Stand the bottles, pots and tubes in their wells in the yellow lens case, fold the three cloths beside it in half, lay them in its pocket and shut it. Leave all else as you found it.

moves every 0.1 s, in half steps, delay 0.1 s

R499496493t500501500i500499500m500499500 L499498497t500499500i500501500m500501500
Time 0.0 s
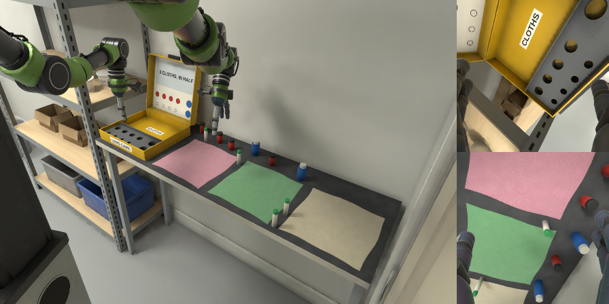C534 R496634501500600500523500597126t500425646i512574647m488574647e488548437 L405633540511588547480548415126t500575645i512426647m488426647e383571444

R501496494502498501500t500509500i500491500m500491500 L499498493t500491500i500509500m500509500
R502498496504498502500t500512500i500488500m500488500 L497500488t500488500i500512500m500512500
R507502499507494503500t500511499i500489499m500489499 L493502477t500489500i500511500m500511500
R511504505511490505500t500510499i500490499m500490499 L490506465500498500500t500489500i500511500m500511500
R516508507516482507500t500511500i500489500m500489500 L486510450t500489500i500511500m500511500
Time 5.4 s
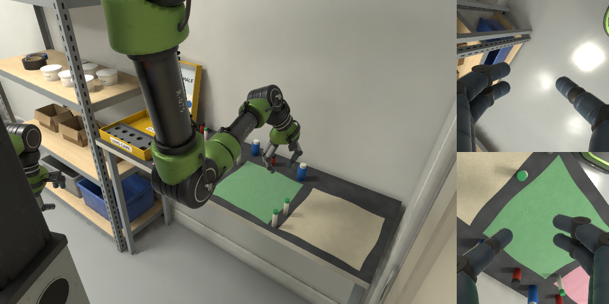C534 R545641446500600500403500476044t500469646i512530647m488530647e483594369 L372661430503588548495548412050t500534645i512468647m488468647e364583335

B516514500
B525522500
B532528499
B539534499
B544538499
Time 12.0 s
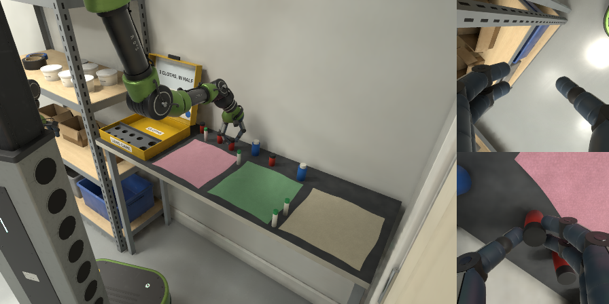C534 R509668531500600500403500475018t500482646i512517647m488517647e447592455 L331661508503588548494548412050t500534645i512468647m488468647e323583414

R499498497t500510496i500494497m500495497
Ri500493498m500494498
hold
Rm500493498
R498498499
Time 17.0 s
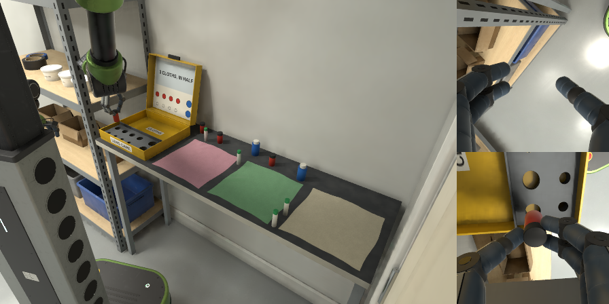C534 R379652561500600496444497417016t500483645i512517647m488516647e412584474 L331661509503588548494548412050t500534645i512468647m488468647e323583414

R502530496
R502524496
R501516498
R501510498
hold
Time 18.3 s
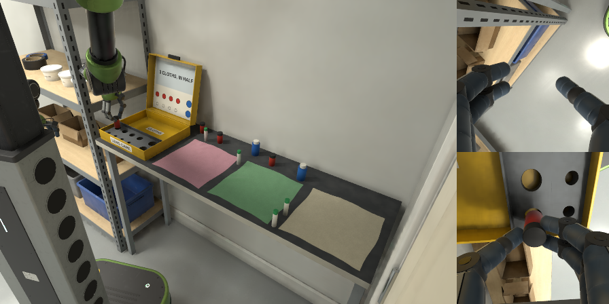C534 R379659561499600497444497417016t500483645i512516646m488516646e411583475 L331661509503588548494548412050t500534645i512468647m488468647e323583414

hold
R502498496504500500500
R502500496507500499500
R500502496
R500504496
R501508498
R501510498
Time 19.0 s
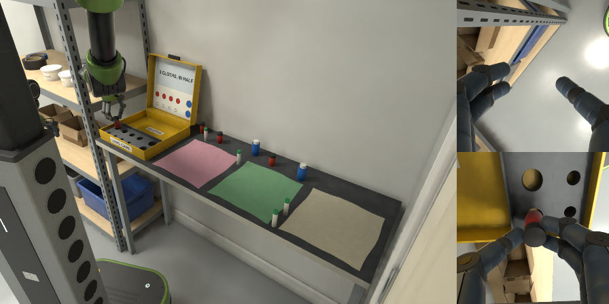C534 R379660561500600500444500417016t500483645i512516646m488516646e411584474 L331661509503588548494548412050t500534645i512468647m488468647e323582414

R501512498
R502512496
R502514496
R501512498
R501514498
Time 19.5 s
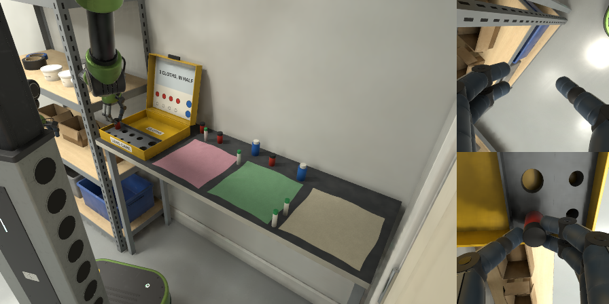C534 R379663561500600500444500417016t500483645i512516646m488516646e411583474 L331661509503588548494548412050t500534645i512468647m488468647e323583414

R501512498
R501512498
R501512498
R501512498
R501512498
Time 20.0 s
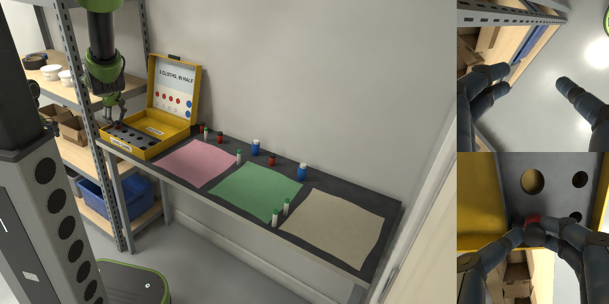C534 R379666561500600500444500417016t500483645i512516646m488516646e410582476 L331661509503588548494548412050t500534645i512468647m488468647e323583414

R502512496
R501512498
R501498498
hold
hold
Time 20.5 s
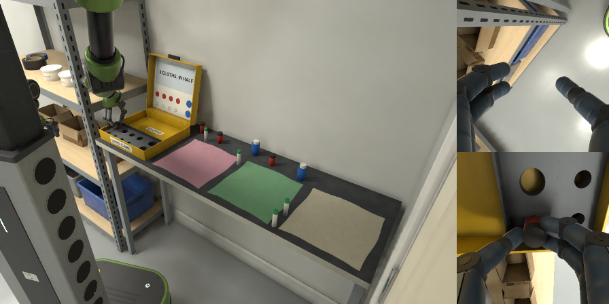C534 R378667561500600500444500417016t500483645i512516646m488515646e410582476 L331661508503588548494548412050t500534645i512468647m488468647e323582414

R501498498
hold
hold
R502498496t500506498i500495499m500495499
Rt500502499i500498499m500498499
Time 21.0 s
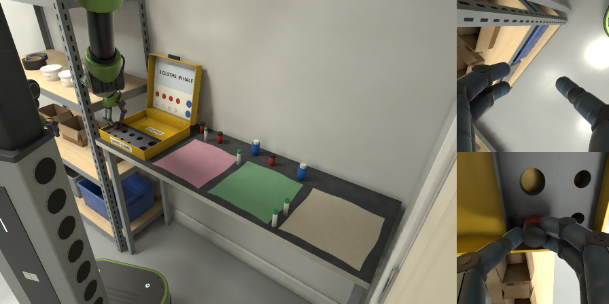C534 R378667561500600500444500417016t500483645i512516646m488515646e410582476 L331661509503588548494548412050t500534645i512468647m488468647e323583414

Rt500499500i500501500m500501500
Rt500498500i500502500m500502500
Rt500497500i500503500m500503500
Rt500496500i500504500m500504500
Rt500489500i500511500m500511500
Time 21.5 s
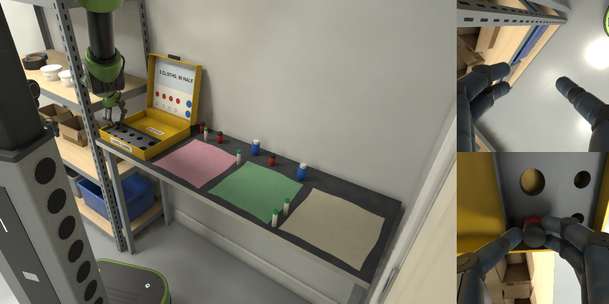C534 R379667561500600500444500417021t500480645i512519646m488518646e410582476 L331661509503588548494548412050t500534645i512468647m488468647e323583414

hold
Rt500492500
Rt500492501
Rt500492501
Rt500492501m500501500
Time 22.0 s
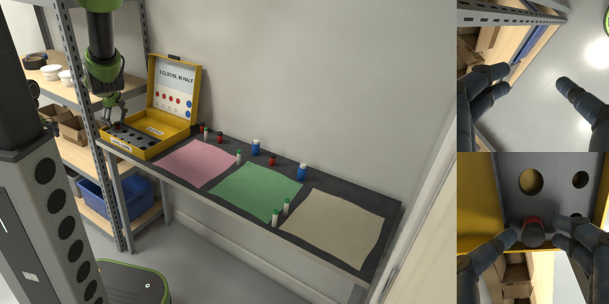C534 R378667561500600500444500417038t500474645i512529647m488529646e410582476 L330661508503588548494548412050t500534645i512468647m488468647e323583414

Rt500491501
Rt500490501
R504498502t500490502
R504494502t500489502
R504490502t500489502
R504482502t500489502
R503474499t500501500
R502462496t500506499
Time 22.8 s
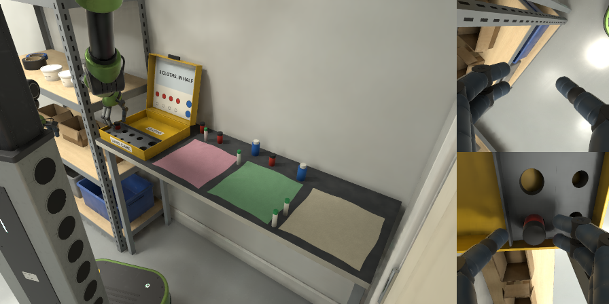C534 R379665561500600500444500417049t500463646i512529647m488529646e410583475 L331661509503588548494548412050t500534645i512468647m488468647e323583414

R502454496
R507446494
R513444495500502500500t500502500
R527448493500504500500
R543456487500508500500
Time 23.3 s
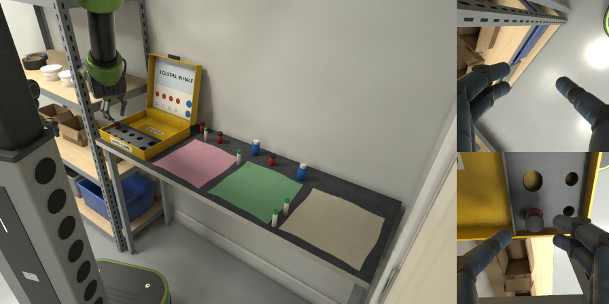C534 R379656561500600500444500417044t500469646i512529647m488529646e412584473 L331661508503588548494548412050t500534645i512468647m488468647e323582414

R566466482500512500500
R585474477500514500500
R605486473500516500500
R620494469500518500500
R628498466500520500500
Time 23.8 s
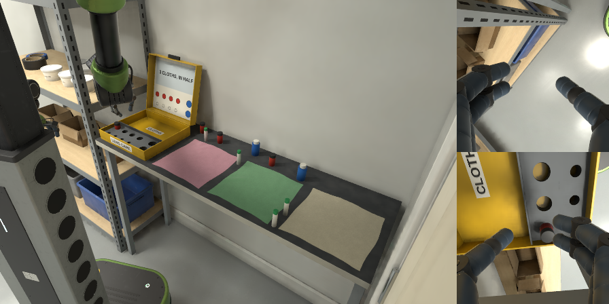C534 R392650558500600500438500422043t500470646i512529647m488529646e419589466 L331661509503588548494548412050t500534645i512468647m488468647e323583414

R633500464500522500500
R633500464499522497500
R633500464499522497500
R632500466499522497500
R632500466500522500500
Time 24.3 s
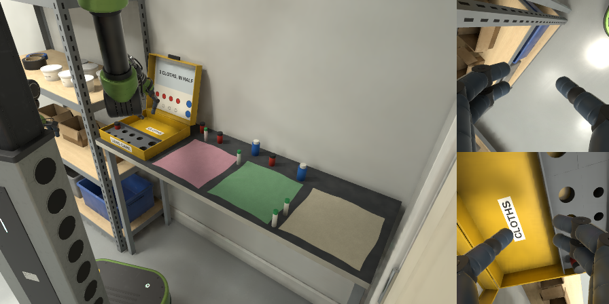C534 R419650551500600500427500432043t500470646i512529647m488529646e429593456 L331661509503588548494548412050t500534645i512468647m488468647e323583414

R633500464500522500500
R633500464501520498500
R631502468501520498500
R631504472501520498500
R633504479501522498500
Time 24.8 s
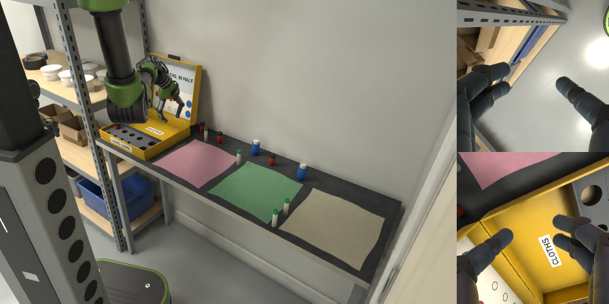C534 R446650545499600500418499443043t500470646i512529647m488529646e434594448 L331661509503588548494548412050t500534645i512468647m488468647e323583414

R633506484501522498500
R633510493499522497500
R632512501499520497500
R627514505499520497500
R619518508501518498500
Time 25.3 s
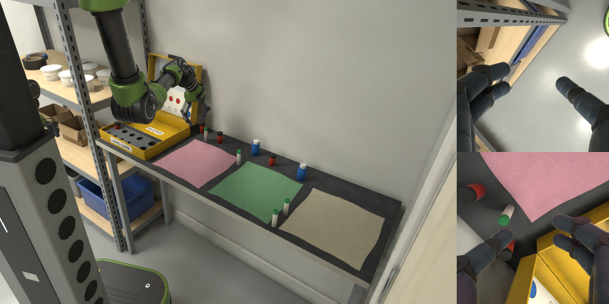C534 R473652543500600500410500456043t500470646i512529647m488529646e438594451 L331661508503588548494548412050t500534645i512468647m488468647e323583414

R603522510500516500500
R584524510501512498500
R561528506501508498500
R540532503501506498500
R524534500
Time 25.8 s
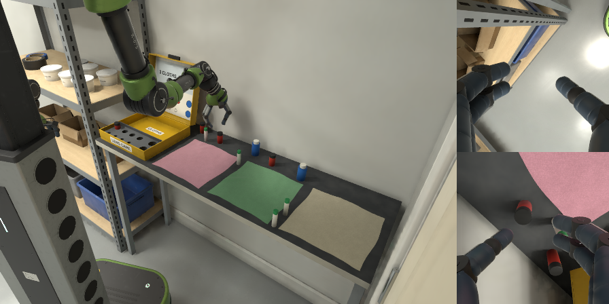C534 R493657545500600500406499466043t500470646i512529647m488529646e444591459 L331661509503588548494548412050t500534645i512468647m488468647e323583414

R510538498
R503538499
R500536500
R498530499
R499524497
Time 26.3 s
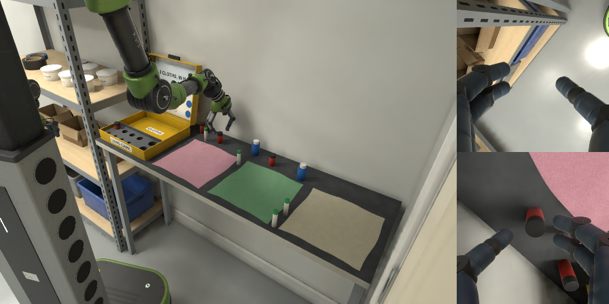C534 R496664545500600500406500467043t500470646i512529647m488529646e446590462 L331661508503588548494548412050t500534645i512468647m488468647e323582414

R499518497
R499512497
hold
hold
hold
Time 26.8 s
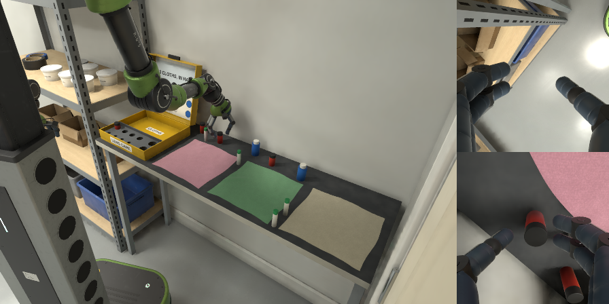C534 R496668545500600500406500467043t500470646i512529647m488529646e446590463 L331661508503588548494548412050t500534645i512468647m488468647e323582414

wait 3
R498498499
hold
hold
Rt500505500i500495500m500495500
hold
Rt500505500i500495500m500495500
Rt500505500i500495500m500495500
Rt500505500i500495500m500495500
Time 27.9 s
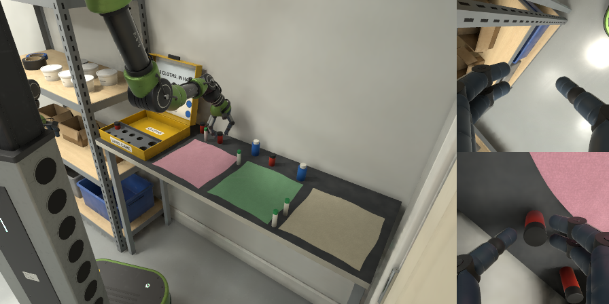C534 R496668545500600500406500467034t500474646i512525646m488525646e446590463 L331661509503588548494548412050t500534645i512468647m488468647e323582414

Rt500505500i500495500m500495500
Rt500505500i500495500m500495500
Rt500505500i500495500m500495500
Rt500505500i500495500m500495500
Rt500501500i500498500m500498500
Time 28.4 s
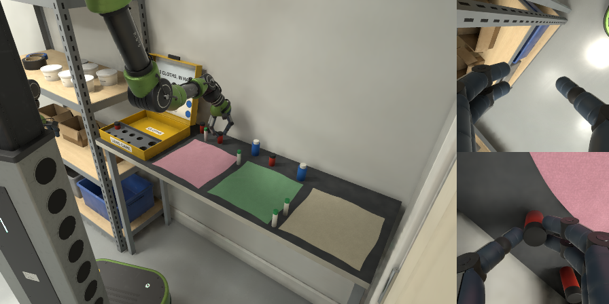C534 R496668545500600500406500467019t500482646i512518647m488518647e446590463 L331661509503588548494548412050t500534645i512468647m488468647e323582414

Rt500504498i500498499m500498499
Rt500507497i500495498m500496498
Rt500509496i500494497m500494497
Ri500493498
Ri500493498m500493498
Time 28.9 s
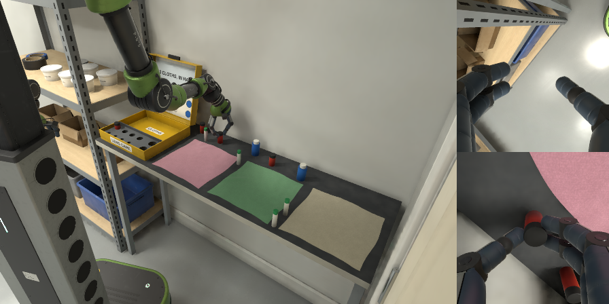C534 R496668545500600500406500467016t500484645i512517646m488517646e446590463 L331661509503588548494548412050t500534645i512468647m488468647e323583414

hold
Rt500507498
hold
hold
R498496499
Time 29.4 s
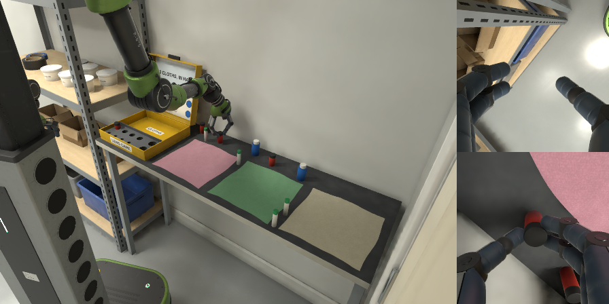C534 R496668545500600500406500467016t500484645i512517646m488517646e446590463 L331661508503588548494548412050t500534645i512468647m488468647e323582414

R498490499
R498482499
R499474497
R499464497
R499454497
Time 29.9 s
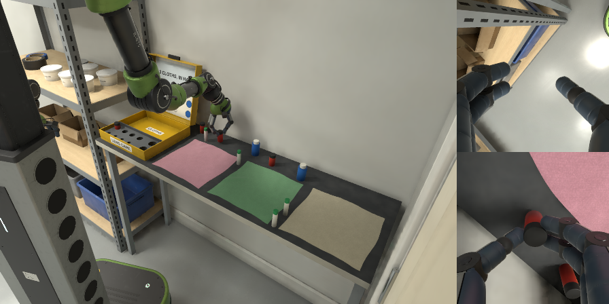C534 R496666545500600500406500467016t500483645i512517646m488517646e446590462 L331661509503588548494548412050t500534645i512468647m488468647e323582414

R499444497
R498438499
R492438499
R484442497500498500500
R468450494500496500500
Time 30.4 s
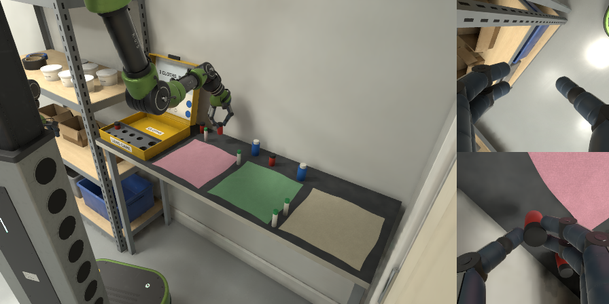C534 R496656545500600500406500467016t500483645i512517646m488517646e445591460 L331661508503588548494548412050t500534645i512468647m488468647e323582414

R451458493500492500500
R427470491500488500500
R409478492500486500500
R390488490499484502500
R379494491499482502500
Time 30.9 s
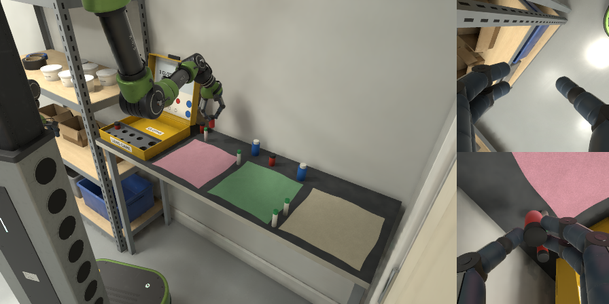C534 R485648544500600500408501462016t500483645i512517646m488517646e441593455 L331661509503588548494548412050t500534645i512468647m488468647e323582414

R372498492499482502500
R369498498500480500500
R369498504500480500500
R369500508499482502500
R369498513499482502500
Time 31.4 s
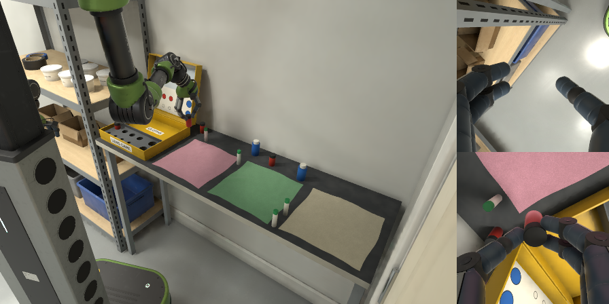C534 R460647543501600500413501450016t500483645i512517646m488516646e435594448 L331661508503588548494548412050t500534645i512468647m488468647e323583414

R370498515499482502500
R368498519499482502500
R368498519499482502500
R368500519502482501500
R370500520502482501500
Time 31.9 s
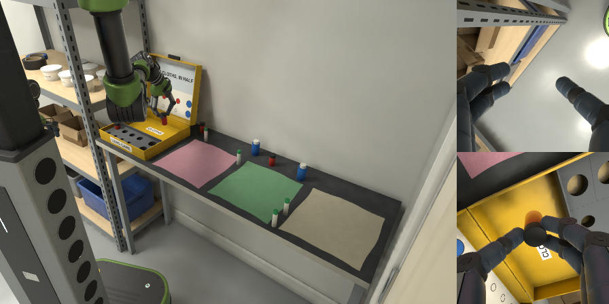C534 R433647547501600500420500440016t500483645i512517646m488516646e432594451 L331661509503588548494548412050t500534645i512468647m488468647e323583414

R370498520501482503500
R371498518499484502500
R375500518499484502500
R382502517500484500500
R399508515499486502500
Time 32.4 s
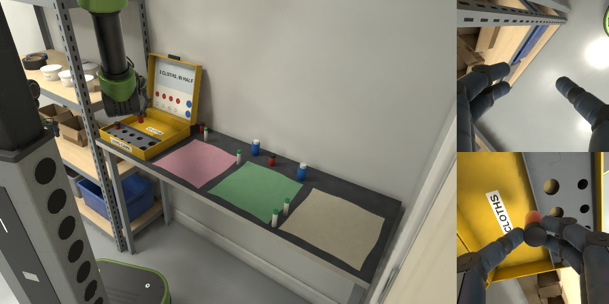C534 R407647551501600500428500430016t500483645i512517646m488516646e425592458 L331661509503588548494548412050t500534645i512468647m488468647e323583414

R415512512501488503500
R438520507501492503500
R456526504502494501500
R475532502
R489534499500498500500
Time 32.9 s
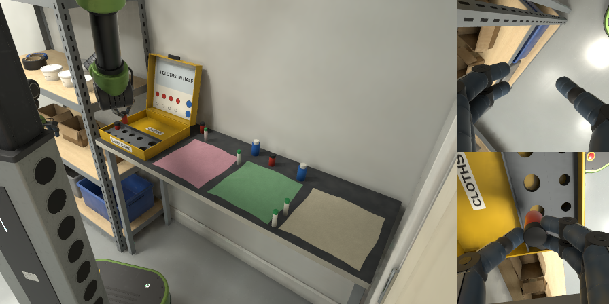C534 R390650553500600500434500425016t500483645i512517646m488516646e419589464 L331661509503588548494548412050t500534645i512468647m488468647e323583414

R498534499
R501532498
R501530498
R502524496
R501516498
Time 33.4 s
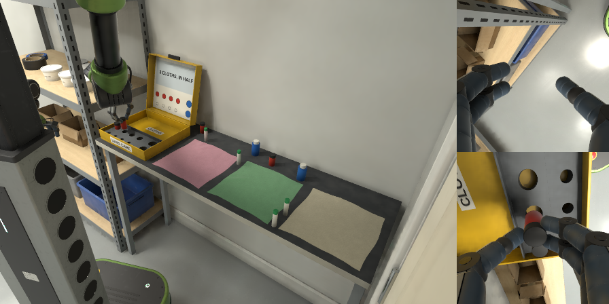C534 R389657554500600500434500424016t500483645i512517646m488516646e418588465 L331661509503588548494548412050t500534645i512468647m488468647e323583414

R502512496
hold
R501502498
hold
hold
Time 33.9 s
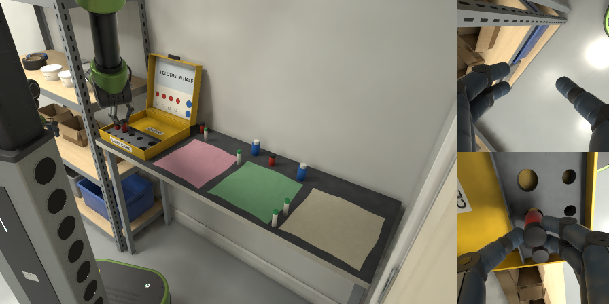C534 R389660554500600500434500424016t500483645i512517646m488516646e417588466 L331661509503588548494548412050t500534645i512468647m488468647e323583414

hold
hold
hold
R503498497
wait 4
R499500497
R499502497
R499504497
R499504497
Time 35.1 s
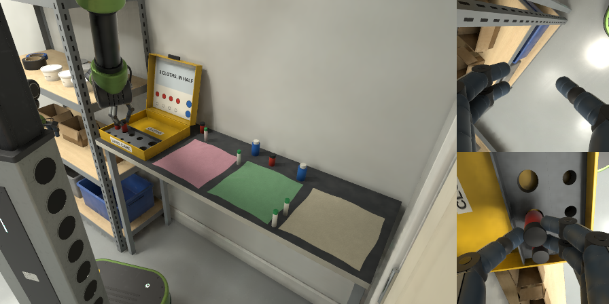C534 R389660554500600500434500424016t500483645i512517646m488516646e417588466 L331661509503588548494548412050t500534645i512468647m488468647e323583414

R499506497
R499508497
R501512498
R501512498
R502514496
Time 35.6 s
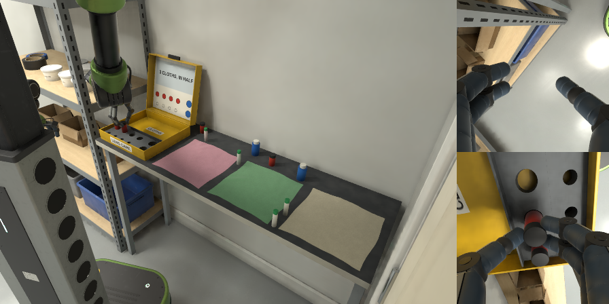C534 R388662553500600500434500425016t500483645i512517646m488516646e417588466 L331661509503588548494548412050t500534645i512468647m488468647e323583414

R502514496
R501514498t500507498i500492497
R501512498
R501512498
R501512498
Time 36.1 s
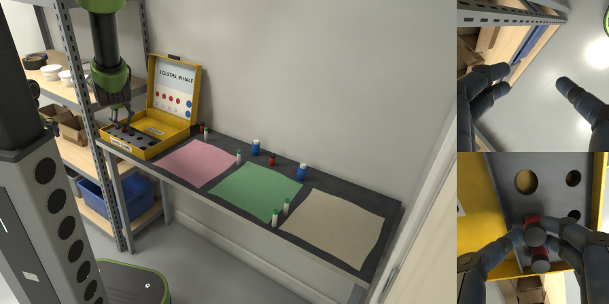C534 R389665553500600500434500424016t500483645i512516646m488516646e417588467 L331661509503588548494548412050t500534645i512468647m488468647e323583414

R501510498
hold
hold
R501498498
hold
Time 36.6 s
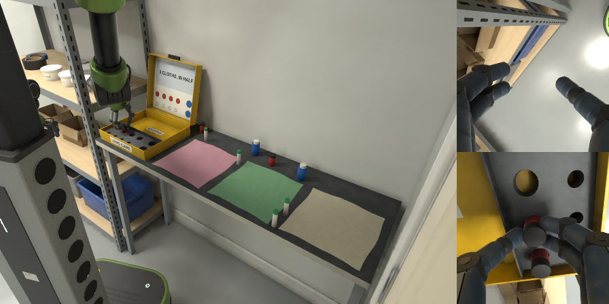C534 R389667553500600500434500424016t500483645i512516646m488516646e417588467 L331661508503588548494548412050t500534645i512468647m488468647e323582414

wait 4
Rt500504499i500496499m500497499
Rt500501500i500499500m500499500
Rt500499500i500501500m500501500
Rt500497500i500503500m500503500
Rt500496500i500504500m500504500
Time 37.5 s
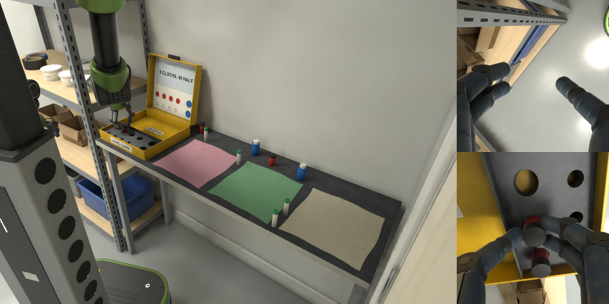C534 R389666553500600500434500424019t500481646i512517646m488517646e417588467 L331661509503588548494548412050t500534645i512468647m488468647e323583414

Rt500492500i500507500m500508500
Rt500492500i500508500m500508500
hold
Rt500495500
hold
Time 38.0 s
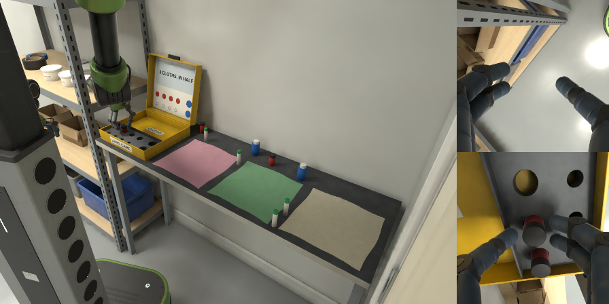C534 R388666553500600500434500424035t500475645i512526646m488526646e417588467 L331661508503588548494548412050t500534645i512468647m488468647e323583414

Rt500495500m500501500
R503498499
R503496499t500495501
R501492498t500495501
R501488498t500495501
R501478498t500501500
R501468498
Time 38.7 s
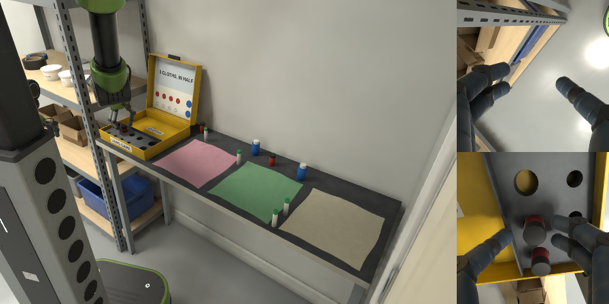C534 R389665553500600500434500425041t500469646i512527646m488527646e417588467 L331661509503588548494548412050t500534645i512468647m488468647e323583414

R501458498
R502452496
R506446496t500501500
R514446493502500501500
R528450491
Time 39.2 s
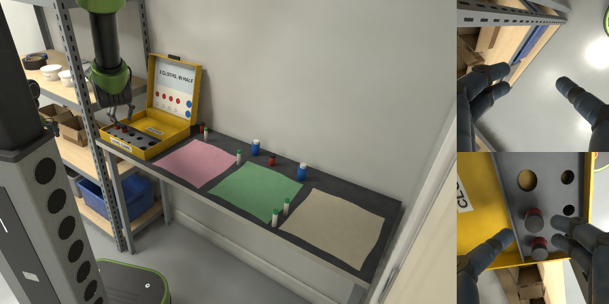C534 R389658553500600500434500424039t500471646i512527646m488527646e418589465 L331661509503588548494548412050t500534645i512468647m488468647e323583414

R544460485504498500500
R563470478504498500500
R580478473507496499500
R598488468509496500500
R609494464512496499500
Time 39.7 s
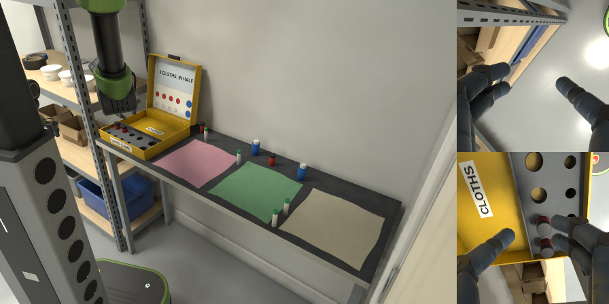C534 R398650551500600503435502424039t500471646i512527646m488527646e423592458 L331661509503588548494548412050t500534645i512468647m488468647e323583414

R614498462512496499500
R616498463512496499500
R618500464512496499500
R618500464512496499500
R619500462512496499500
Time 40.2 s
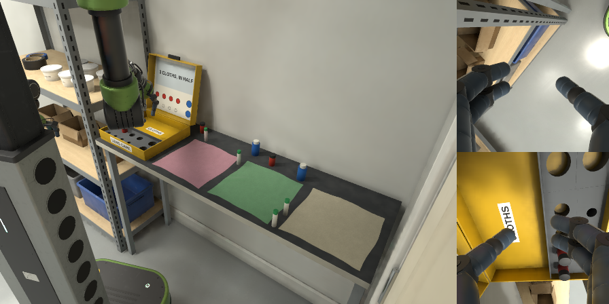C534 R421649544500599510438508422039t500471646i512527646m488527646e432595441 L331661508503588548494548412050t500534645i512468647m488468647e323583414

R616500463511496501500
R615500465512496499500
R613500470512496499500
R606502480512496499500
R597504496512498499500
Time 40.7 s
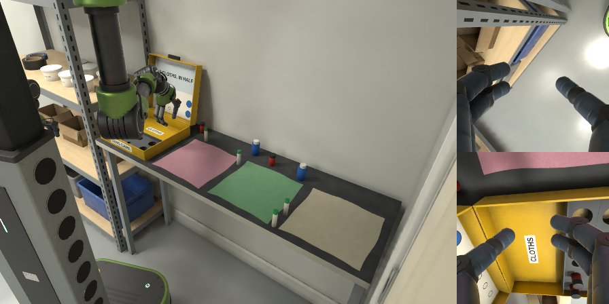C534 R444649538499598518440513421039t500471646i512527646m488527646e434595428 L331661508503588548494548412050t500534645i512468647m488468647e323583414

R587508511512498499500
R577510529512500499500
R568510544512500499500
R560512556510500498500
R555512562510500498500
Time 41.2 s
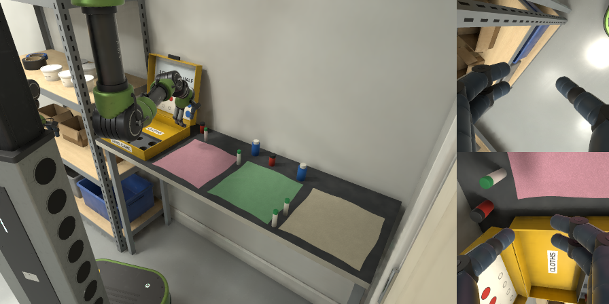C534 R462651541499597525441519422039t500471646i512527646m488527646e433595429 L331661508503588548494548412050t500534645i512468647m488468647e323583414

R550514564510500498500
R547514561509500500500
R541516558509500500500
R536518552509500500500
R525522547
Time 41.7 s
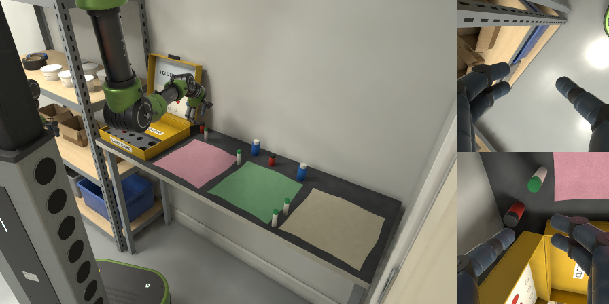C534 R472654554499595531441525423039t500471646i512527646m488527646e436595441 L331661508503588548494548412050t500534645i512468647m488468647e323583414

R516524538
R507526532
R502526525503500499500
R498524519
R496522514
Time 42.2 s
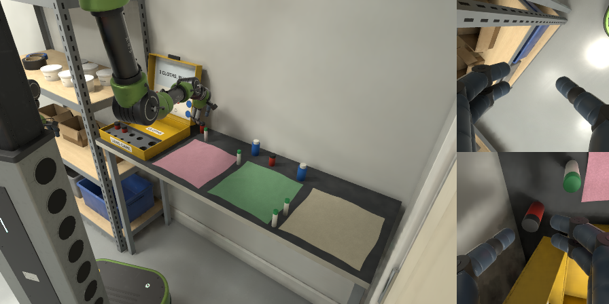C534 R476659562499594534441527423039t500471646i512527646m488527646e439594449 L331661509503588548494548412050t500534645i512468647m488468647e323583414

R496516509
R497510507
R498506504
hold
hold
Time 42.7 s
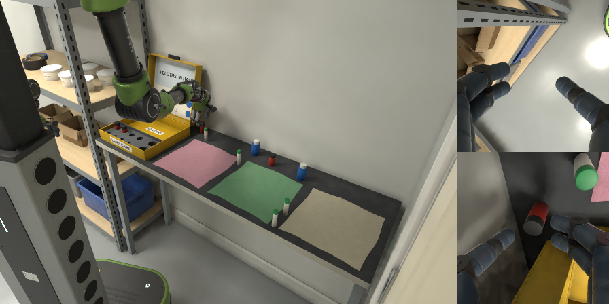C534 R475663564499594534442527424039t500471646i512527646m488527646e440593452 L331661509503588548494548412050t500534645i512468647m488468647e323583414

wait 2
R500500500
R500504500
R499508502502500501500
R499510502
R499512502
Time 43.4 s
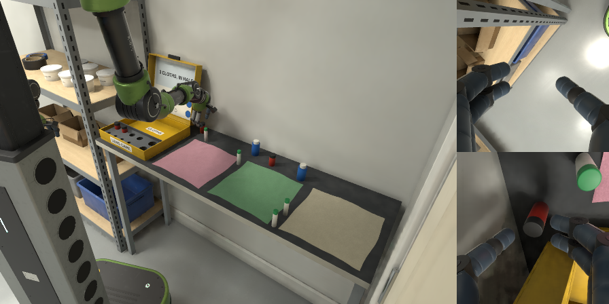C534 R475664565499594534441528424039t500471646i512527646m488527646e440593453 L331661509503588548494548412050t500534645i512468647m488468647e323583414

R501512503502500501500
R501512503504500502500
R501512503
R499512502
R500512504504500502500
